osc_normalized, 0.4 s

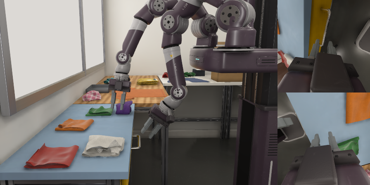R 484 -39 869, 14 17 -98, 99 -10 13, 32. L 348 42 774, 57 -9 -81, -82 -3 -57, 30. Base. Camera 376 994 1136, 1 -98 -19, -100 -1 -1

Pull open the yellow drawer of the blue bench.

[0.000, 0.000, 0.000, 0.000, 0.000, 0.000, 0.33, 0.117, -0.056, -0.166, 0.015, -0.019, -0.030, 0.37, 0.000, 0.000, 0.000]
